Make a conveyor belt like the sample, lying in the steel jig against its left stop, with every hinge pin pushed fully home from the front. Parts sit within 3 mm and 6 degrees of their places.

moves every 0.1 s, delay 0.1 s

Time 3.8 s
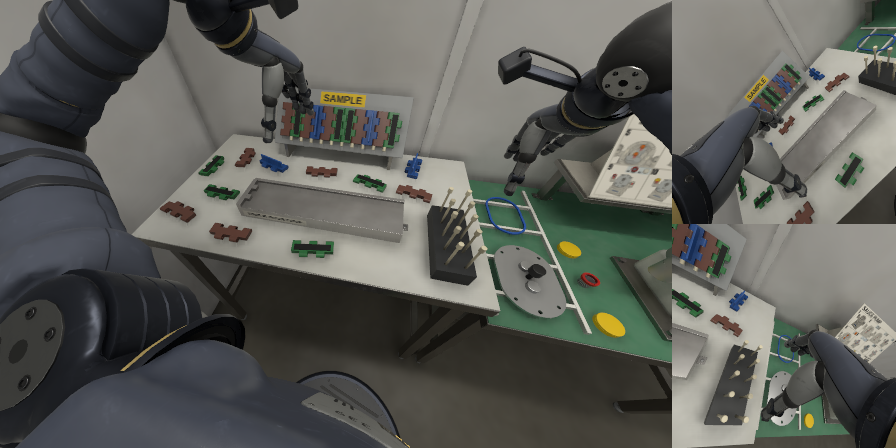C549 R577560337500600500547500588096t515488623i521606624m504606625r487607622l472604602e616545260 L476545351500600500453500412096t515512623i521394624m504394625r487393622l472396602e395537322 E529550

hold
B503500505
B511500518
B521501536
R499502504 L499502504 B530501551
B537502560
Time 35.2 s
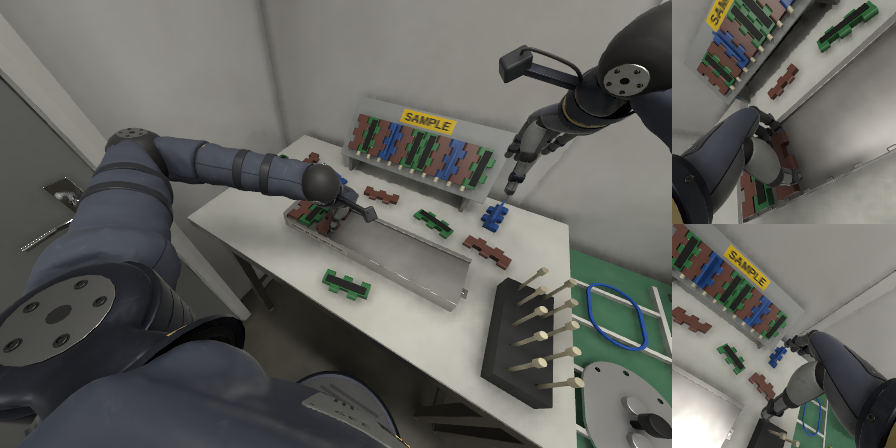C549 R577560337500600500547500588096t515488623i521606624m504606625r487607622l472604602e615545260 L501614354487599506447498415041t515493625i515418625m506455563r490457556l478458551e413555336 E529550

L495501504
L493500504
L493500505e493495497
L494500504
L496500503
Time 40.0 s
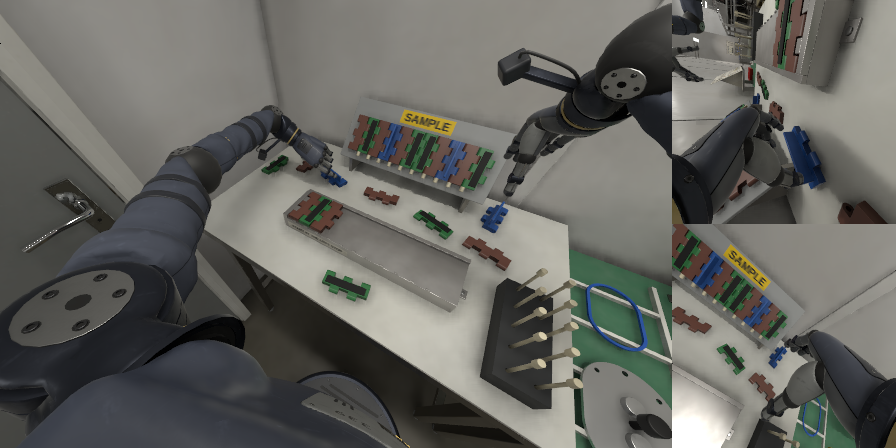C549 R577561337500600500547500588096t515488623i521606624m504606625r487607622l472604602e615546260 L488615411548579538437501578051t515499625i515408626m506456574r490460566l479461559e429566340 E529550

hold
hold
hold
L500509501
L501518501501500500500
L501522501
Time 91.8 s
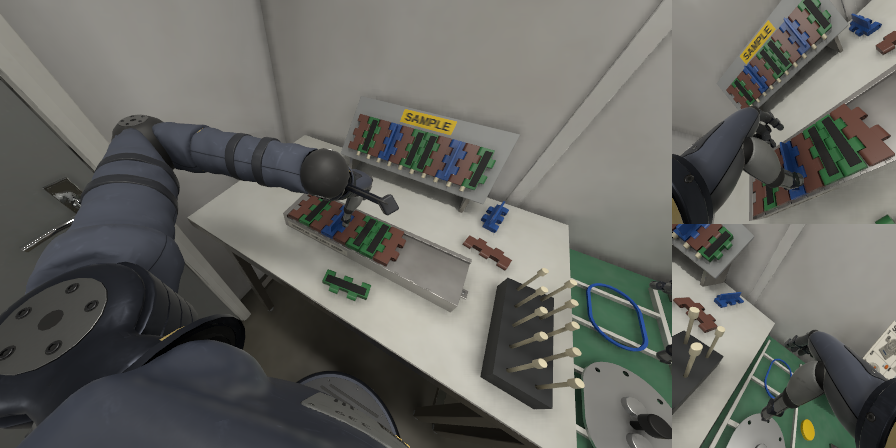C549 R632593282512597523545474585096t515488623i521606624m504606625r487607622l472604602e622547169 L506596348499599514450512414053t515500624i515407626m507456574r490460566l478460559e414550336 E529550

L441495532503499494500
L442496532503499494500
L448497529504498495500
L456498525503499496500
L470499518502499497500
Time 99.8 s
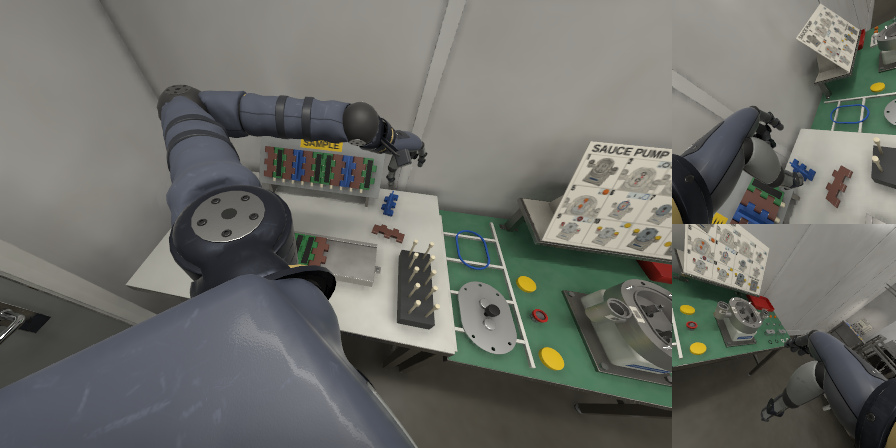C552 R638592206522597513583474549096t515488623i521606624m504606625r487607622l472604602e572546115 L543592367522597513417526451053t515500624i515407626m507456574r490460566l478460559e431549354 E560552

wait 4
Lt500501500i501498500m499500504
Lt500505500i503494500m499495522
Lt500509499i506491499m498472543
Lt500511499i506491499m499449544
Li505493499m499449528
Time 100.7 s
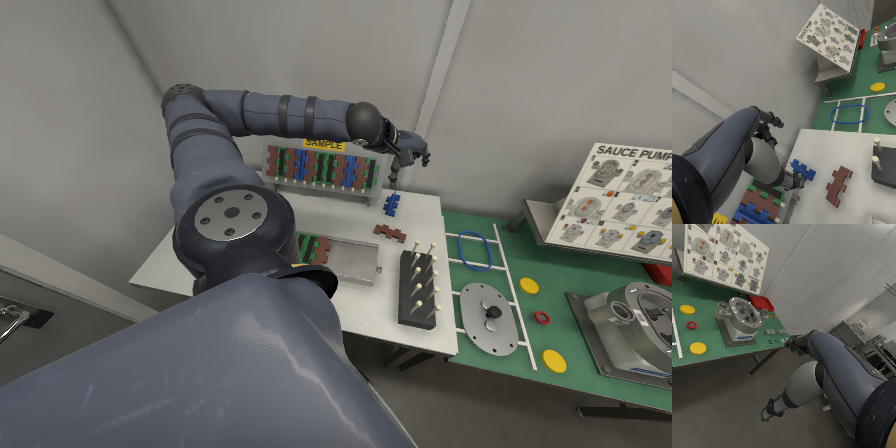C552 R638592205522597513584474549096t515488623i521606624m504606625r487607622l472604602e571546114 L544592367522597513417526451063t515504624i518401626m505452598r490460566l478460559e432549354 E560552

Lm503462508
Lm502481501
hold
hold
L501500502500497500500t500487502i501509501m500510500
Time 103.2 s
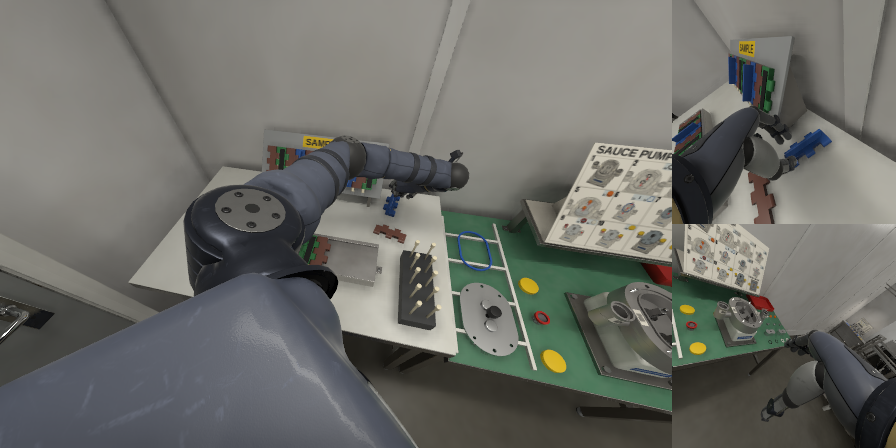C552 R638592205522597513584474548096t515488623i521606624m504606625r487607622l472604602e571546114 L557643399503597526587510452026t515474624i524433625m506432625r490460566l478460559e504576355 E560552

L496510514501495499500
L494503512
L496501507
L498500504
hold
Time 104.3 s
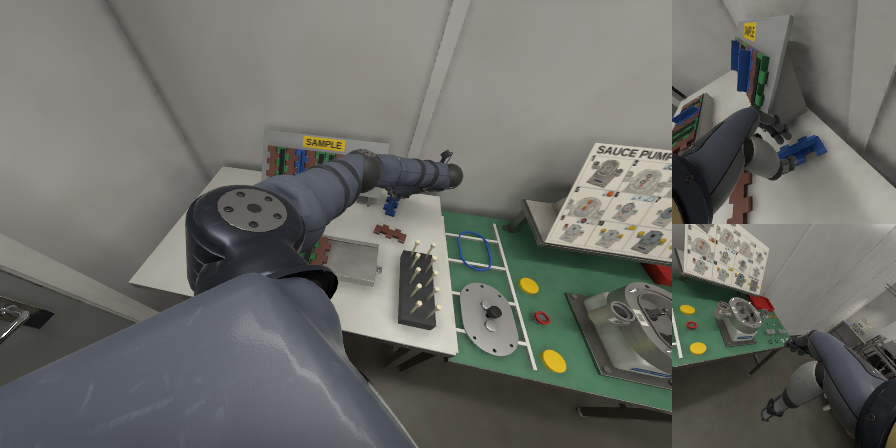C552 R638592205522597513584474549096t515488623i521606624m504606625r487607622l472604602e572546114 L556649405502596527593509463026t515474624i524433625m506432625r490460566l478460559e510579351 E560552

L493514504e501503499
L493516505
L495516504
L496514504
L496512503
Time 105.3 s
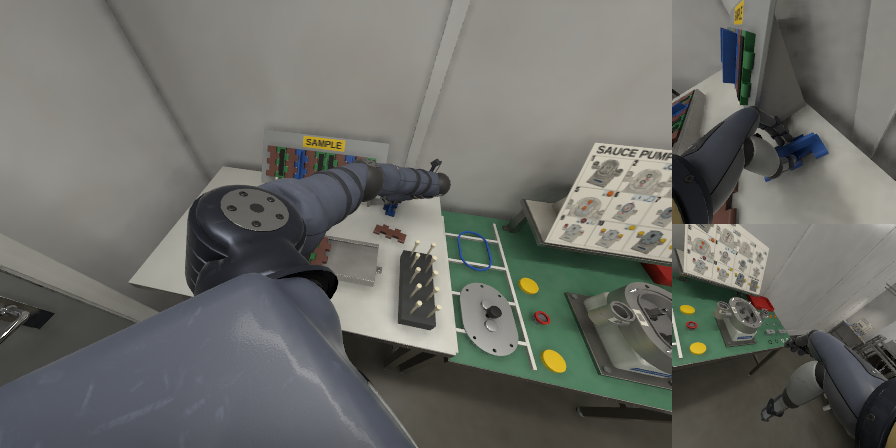C552 R638592205522597513584474549096t515488623i521606624m504606625r487607622l472604602e572546114 L552659407502596527593509463018t515470624i524437626m506437625r490460566l478460559e512583348 E560552

Lt500495500i500506500m500505500
Lt500495500i500506500m500505500
Lt500495500i500506500m500505500
Lt500495500i500506500m500505500
Lt500499500i500502500m500505500
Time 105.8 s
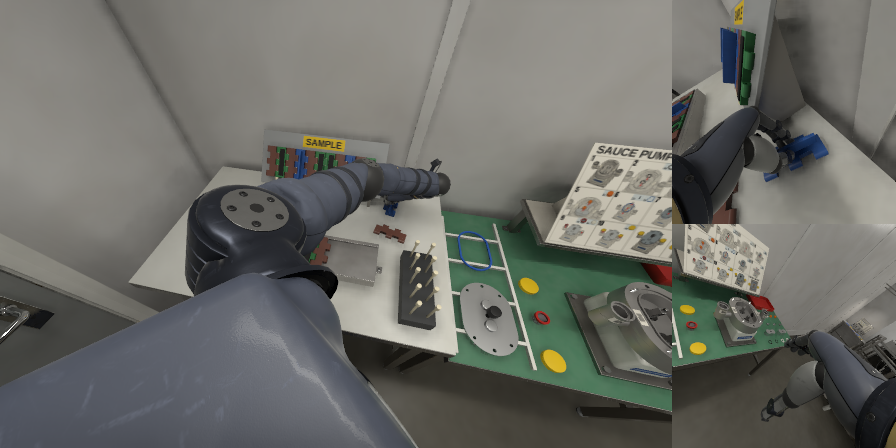C552 R638592205522597513584474549096t515488623i521606624m504606625r487607622l472604602e571546114 L552659407502596527593509463004t515464625i524445626m506444626r490460566l478460559e512583348 E560552

Lt500498499i499504499m500501499
Lt501492497i498505498m500502498r500500499l501500499
Lt501486495i498507497m500503497r500500497l501500497
L500499499t501485495i498508497m500505498
L501495496r500500497
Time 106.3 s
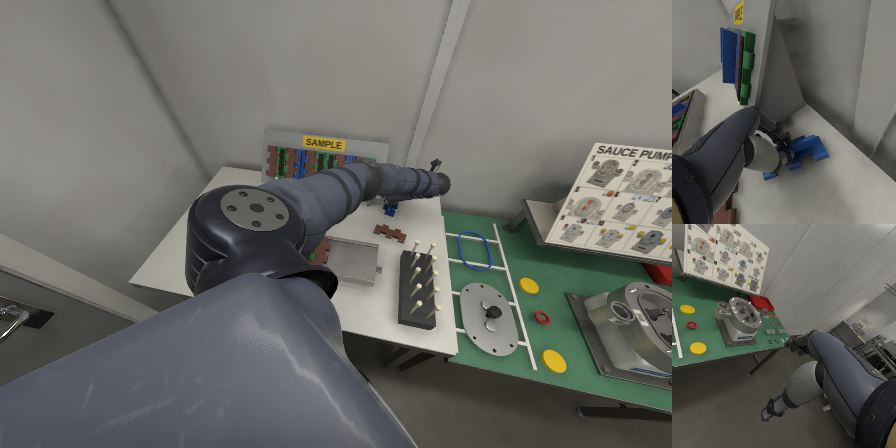C552 R638592205522597513584474549096t515488623i521606624m504606625r487607622l472604602e571546114 L552659407502596527593509463001t514463624i524447626m507445625r490460564l479460557e512583348 E560552

L502490492m499506497r500500497l500500498
L503485487t502487496l500500498
L504483483r500500497l500499498
L504481482
L504481484499503500500r500499497l500499498
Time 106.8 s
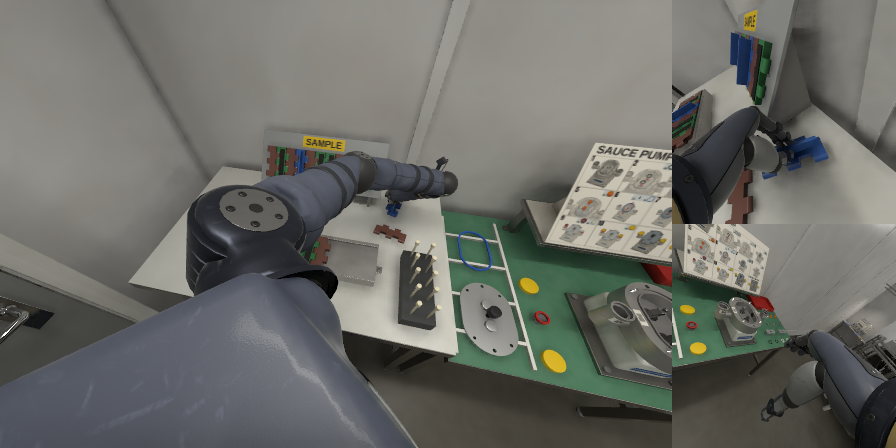C552 R638592205522597513584474549096t515488623i521606624m504606625r487607622l472604602e572546114 L554653401502596527593509463001t514463624i524447626m506446625r490460560l479460554e508581352 E560552

L502482486499511500500
L498483487500520500500e470486517
L494484486500527499500t503486495m500505498r500499498l500499498e461483519
L491485485499530499500e456484517
L489486484499532499500e455485514
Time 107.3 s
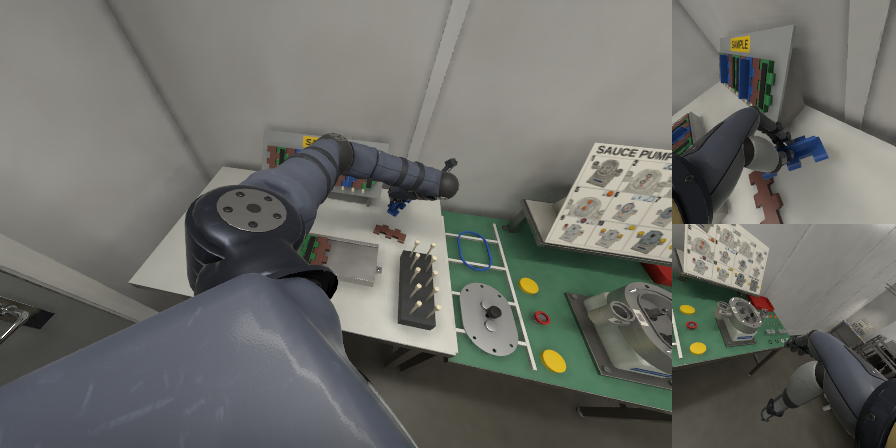C552 R638593205522597513584474549096t515488623i521606624m504606625r487607622l472604602e571546114 L554644393511596525576508435001t514463624i524447626m506445625r490459557l478459552e495574359 E560552

L488488483499532499500r499499499e455484511
L488489483499532499500e454483508
L487490484499532499500e453482505
L486491484499532499500
L485493484499532499500
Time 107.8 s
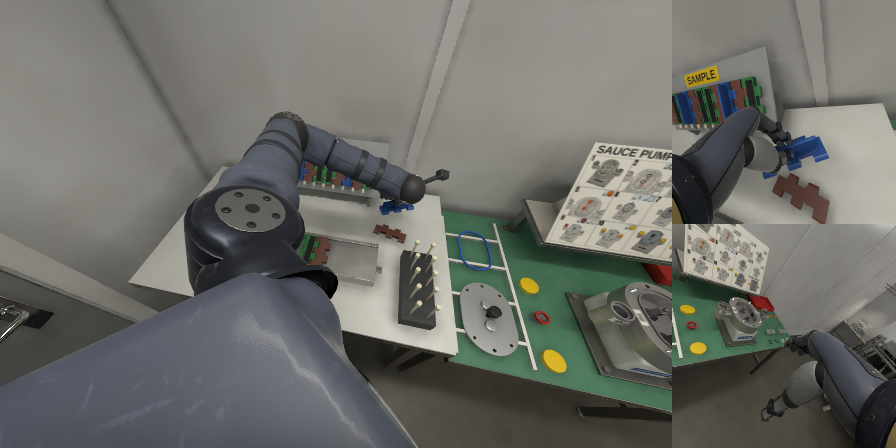C552 R638592205522597513584474549096t515488623i521606624m504606625r487607622l472604602e571546114 L548637384524596513526506404001t515462624i524447626m506445625r490458556l478458551e470565364 E560552

L485494485499532499500
L485494485498532499500
L485493485498532499500
L484494485498532499500
L483495484499532500500
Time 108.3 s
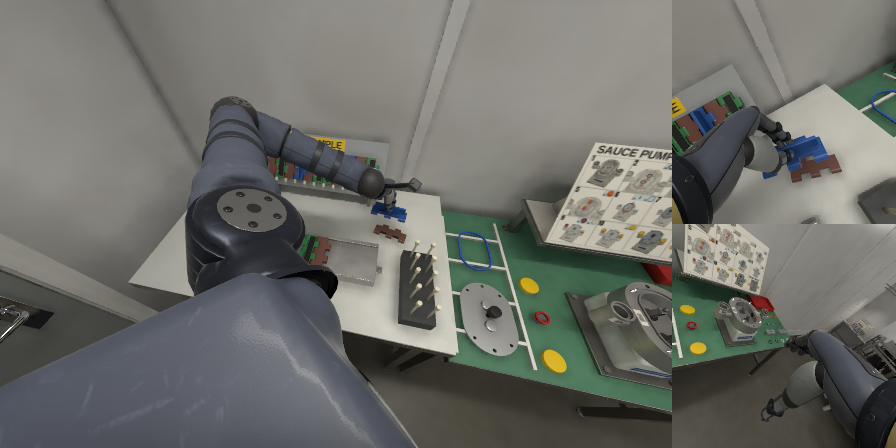C552 R638592205522597513584474549096t515488623i521606624m504606625r487607622l472604602e572546114 L540634375528596495468504405001t515462624i524447626m506445625r490458556l478458551e447557361 E560552

L483496484498532500500
L485497486498529500500
L486497488499526500500
L487498489499524500500
L488498490499522500500
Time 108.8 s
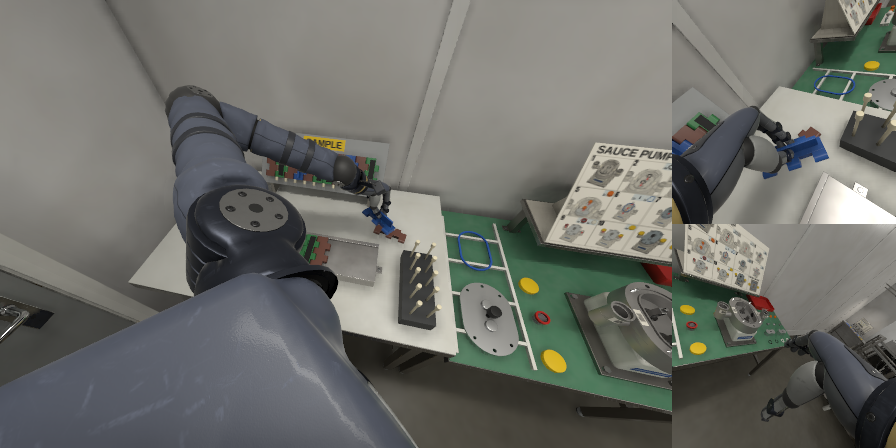C552 R638592205522597513584474549096t515488623i521606624m504606625r487607622l472604602e572546114 L531632366520596479423502436001t515462624i524447626m506445625r490458556l478458551e433550355 E560552

L489499490499520500500
L489499489499520500500
L488499488499521500500
L486499487499522500500
L484500485499524501500
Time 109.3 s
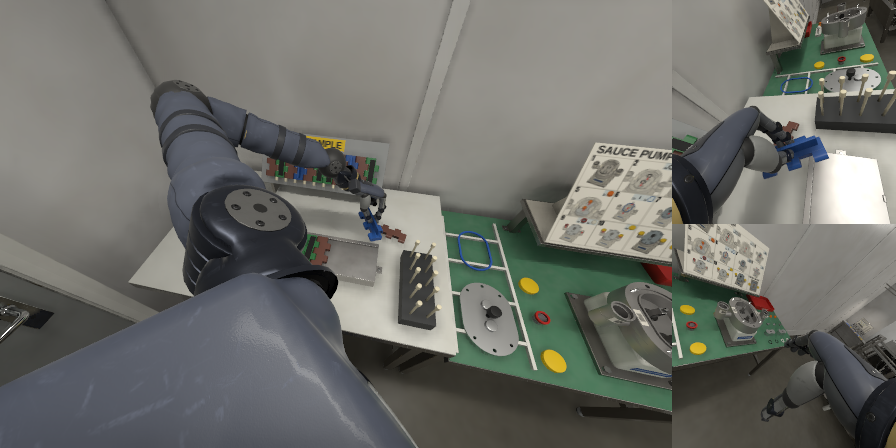C552 R638592205522597513584474549096t515488623i521606624m504606625r487607622l472604602e571546114 L525631360510595472405501469001t515462624i524447626m506445625r490458556l478458551e429547352 E560552

L481500481499528501500
L477502478499529500500
L473504476499524500500
L469508475500518500500e488497492
L465515476e485496489
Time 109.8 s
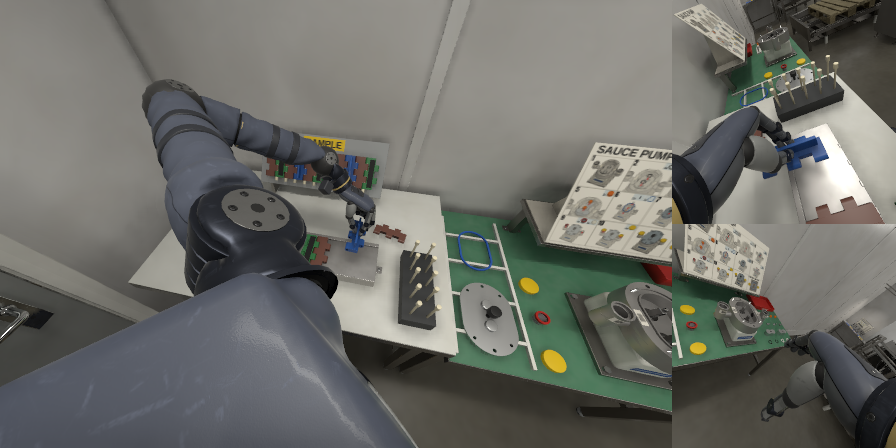C552 R638592205522597513584474549096t515488623i521606624m504606625r487607622l472604602e571546114 L512633349496595470401500514001t515462624i524447626m506445625r490458556l478458551e427546351 E560552

L467520480e487495490
L477521489e495499496
L489519497
L497513500
L499507500
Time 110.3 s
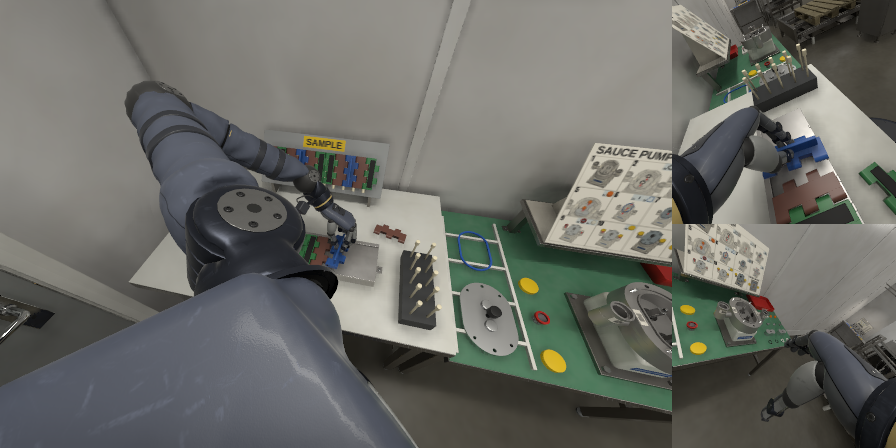C552 R638592205522597513584474548096t515488623i521606624m504606625r487607622l472604602e572546114 L500643342495595470402500519001t515462624i524447626m506445625r490458556l478458551e423545348 E560552

L500503500500501501500
hold
L500499500500500500500
L500499500
L500500500
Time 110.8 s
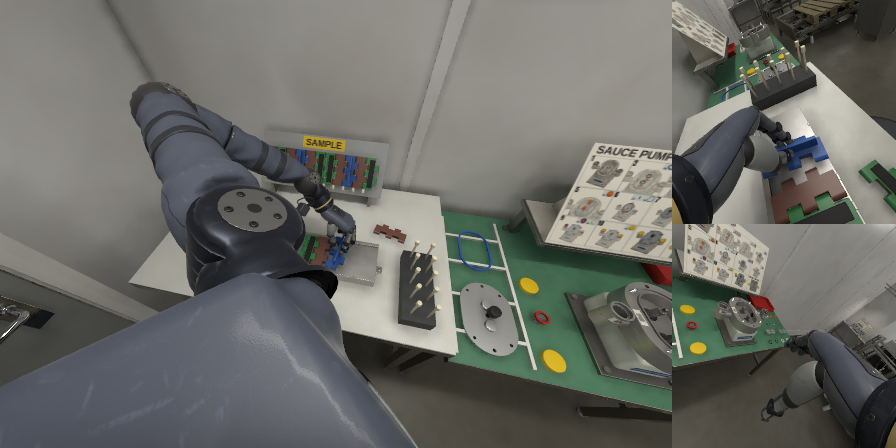C552 R638592205522597513584474549096t515488623i521606624m504606625r487607622l472604602e572546114 L500644342494595470402500519001t515462624i524447626m506445625r490458556l478458551e423546349 E560552

hold
hold
L500501500500496497500
L500502500499492494500
L499505500499493494500
L498508500500495496500
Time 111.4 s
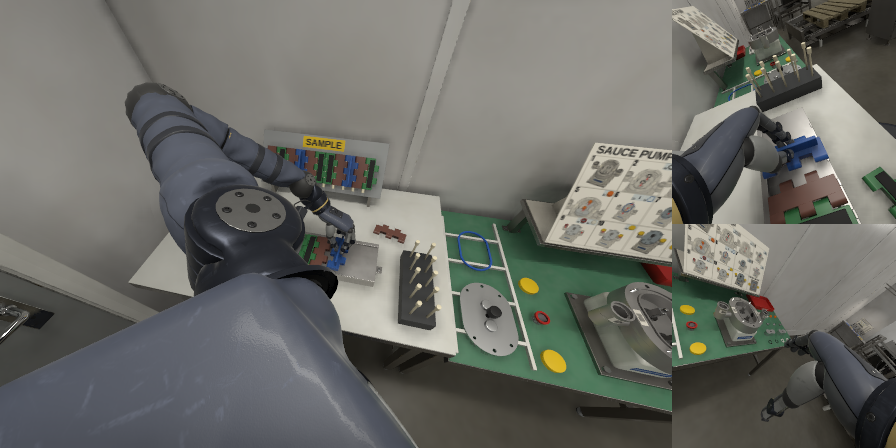C552 R638592205522597513584474549096t515488623i521606624m504606625r487607622l472604602e572546114 L500645342502595469401506511001t515462624i524447626m506445625r490458556l478458551e422546347 E560552

L498509501
L499507501
L500504502
L501502502501500499500
L500501501503500499500
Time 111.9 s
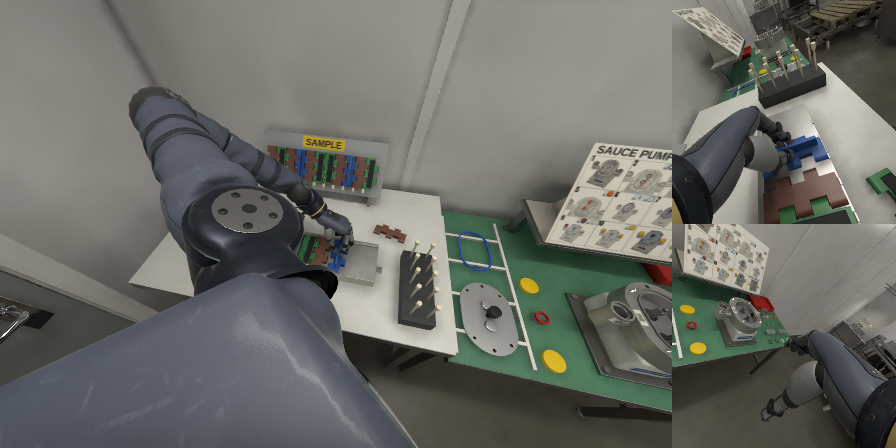C552 R638592205522597513584474549096t515488623i521606624m504606625r487607622l472604602e571546114 L500648343505595469401508509001t515462624i524447626m506445625r490458556l478458551e422547348 E560552

L498502499505500499500
L496501499
L496500500
L495500501
L495500501
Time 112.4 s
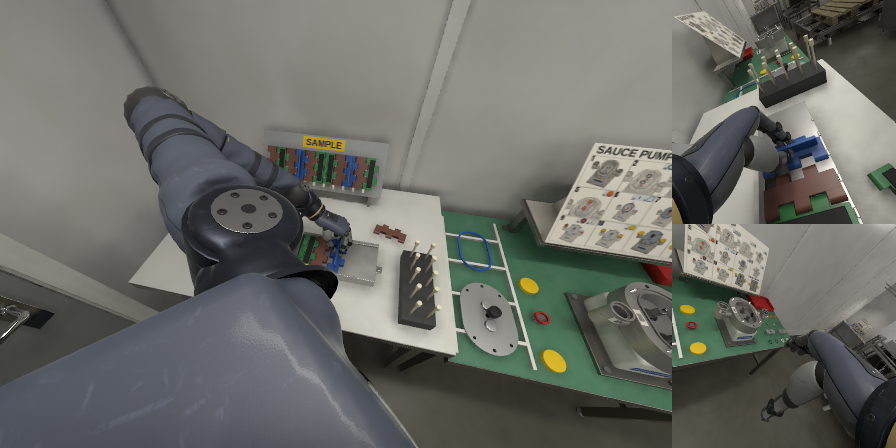C552 R638592205522597513584474549096t515488623i521606624m504606625r487607622l472604602e572546114 L499649343506596474401509509001t515462624i524447626m506445625r490458556l478458551e421547347 E560552

L496500501
hold
hold
hold
L498500501t503487496m499506497r500499500
L495500501501500500500
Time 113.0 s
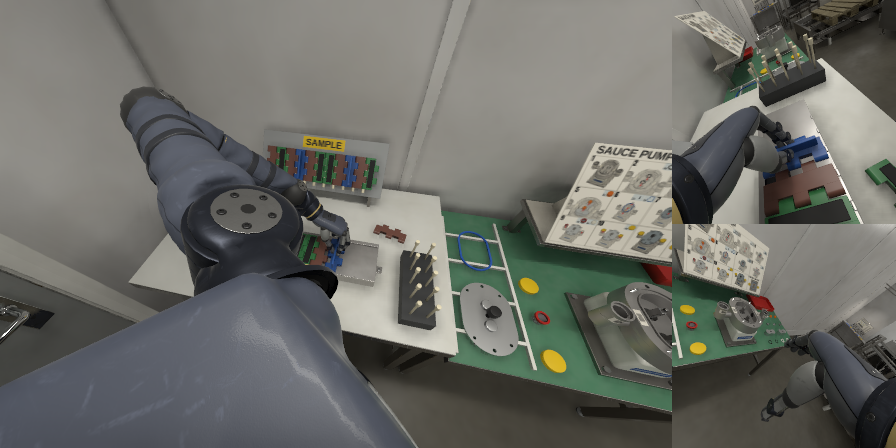C552 R638592205522597513584474549096t515488623i521606624m504606625r487607622l472604602e571546114 L497649343506596474401508509001t515462624i524447626m506445625r490458556l478458551e420547346 E560552

L494500501
L496500501
L498501501
Lt502490497i499505498m500505498
Lt501497499i500502499m500502499
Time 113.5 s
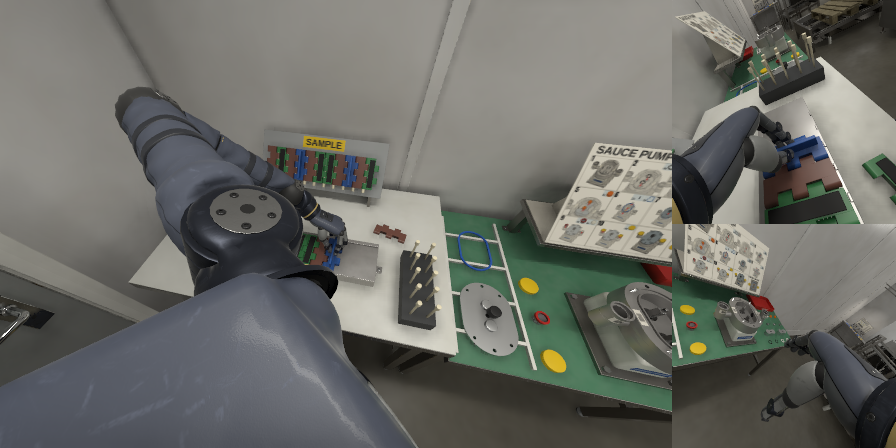C552 R638592205522597513584474549096t515488623i521606624m504606625r487607622l472604602e572546114 L495649344506597475401508509001t515462624i524447626m506445625r490457556l478458551e419547345 E560552

Lt500501500i500499500m500499500
Lt500502500i500498500m500498500
Lt500503500i500497500m500497500
Lt500504500i500496500m500496500
Lt500510500i499486500m500489500r500501502l501502502
Lt500508500i499489500m500491500r500502506l500501502
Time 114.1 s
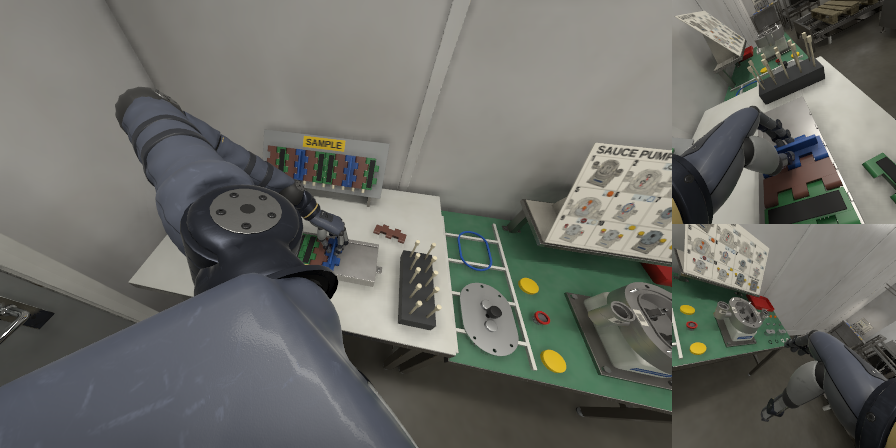C552 R638592205522597513584474549096t515488623i521606624m504606625r487607622l472604602e572546114 L495650344506597475401508509010t515467625i524443626m506441625r490457556l478458551e419547345 E560552

Lr500501504l501502506
Li500498499r500501503l500501504
Lr500500502
Ll500500502
L500499500r500500502
L500494500r500500502
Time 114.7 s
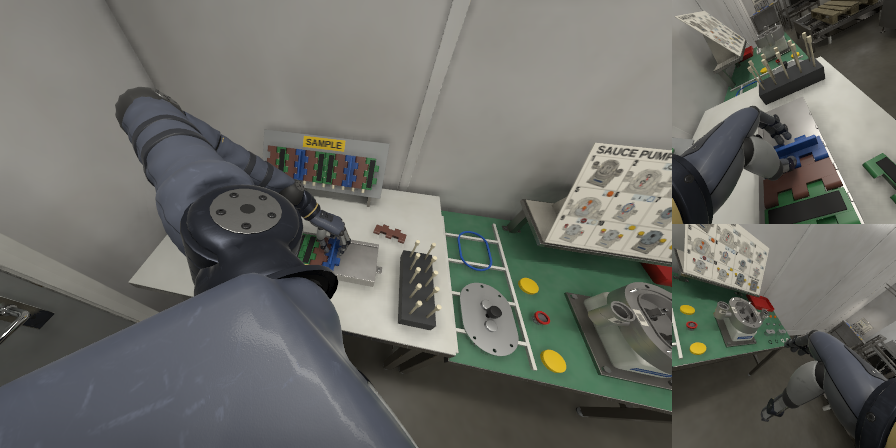C552 R638592205522597513584474549096t515488623i521606624m504606625r487607622l472604602e572546114 L495650344506597475401508509026t515474625i524433625m506433625r490459562l478461557e419547345 E560552

L501488499r500500502l501500502
L501482499r500500502
L501479499r500500502
L501484500
L501491500r500501501
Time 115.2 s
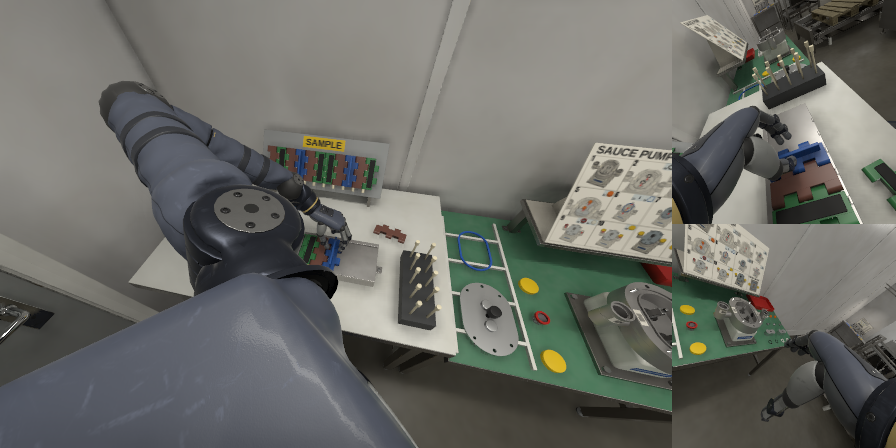C552 R638592205522597513584474548096t515488623i521606624m504606625r487607622l472604602e572546114 L496641343506597475401508509026t515474625i524433625m506433625r490459565l479461559e416542342 E560552

hold
L500499500
L500499500
hold
hold
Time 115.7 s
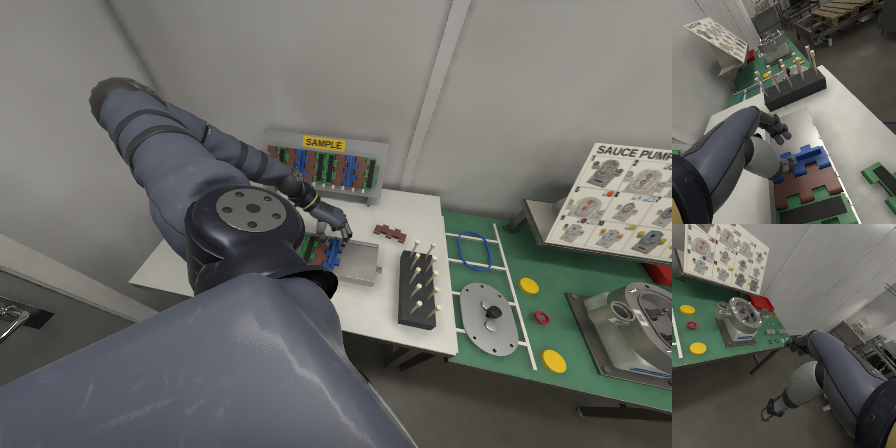C552 R638592205522597513584474549096t515488623i521606624m504606625r487607622l472604602e572546114 L496640343506597475401508509026t515474625i524433625m506433625r490460566l479461560e416542341 E560552

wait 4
L500500501
hold
hold
hold
Lt500501500i500498501
Lt500509502i499489503m500508494
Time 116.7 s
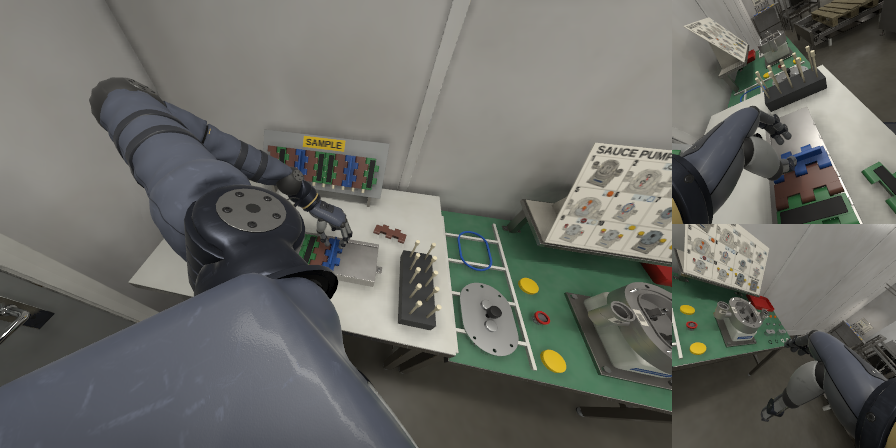C552 R638592205522597513584474549096t515488623i521606624m504606625r487607622l472604602e572546114 L496640344506597475401508509026t515474625i524432625m506433625r490460566l479461560e416542341 E560552

Lt500522502i497475502m499519478
Lt500532499i493469498m500521462
Lt500529497i493473496m501513460
Lm501505472
Lm500502489
